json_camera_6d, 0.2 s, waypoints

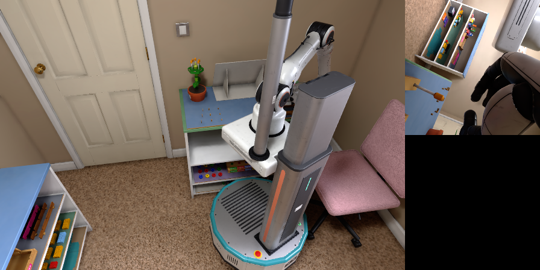R 450 -228 1533, -83 -3 56, -47 60 -65, 7, tips 24 46 155, 25 87 157, 9 62 105, -14 57 94, -30 56 84. Base. Camera 1766, -4 -74 -67
{"arm": {"position": [0.450, -0.228, 1.533], "rotation": [0.318, 0.800, 0.509, -0.466, 0.599, -0.651], "gripper": 0.007, "thumb": [0.024, 0.046, 0.155], "index": [0.025, 0.087, 0.157], "middle": [0.009, 0.062, 0.105], "ring": [-0.014, 0.057, 0.094], "little": [-0.030, 0.056, 0.084]}, "base": [0.000, 0.000, 0.000]}

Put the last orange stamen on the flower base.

{"arm": {"position": [0.450, -0.228, 1.533], "rotation": [0.317, 0.800, 0.510, -0.466, 0.599, -0.651], "gripper": 0.018, "thumb": [0.024, 0.037, 0.165], "index": [0.022, 0.101, 0.171], "middle": [0.009, 0.062, 0.106], "ring": [-0.014, 0.057, 0.094], "little": [-0.030, 0.056, 0.084]}, "base": [0.000, 0.000, 0.000]}
